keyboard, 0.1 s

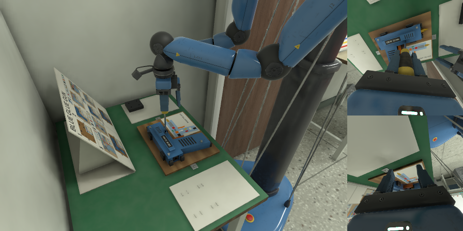R -16 605 842, 10 87 -49, 98 0 19, 60. L -37 470 655, 0 100 0, -2 0 100, 30. Base. Camera 1432, -1 62 78, 100 1 0

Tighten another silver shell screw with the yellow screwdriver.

L> r3 q2 x30
